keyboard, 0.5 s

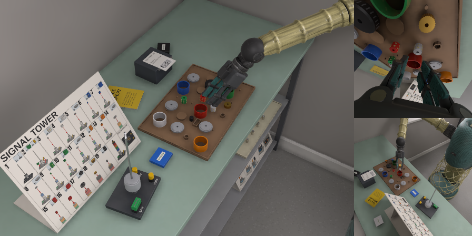R 124 1043 1059, -58 79 -18, 30 0 -96, 34. Base. Camera 1122, 0 74 68, 100 0 0

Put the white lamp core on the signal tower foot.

> f27 s1
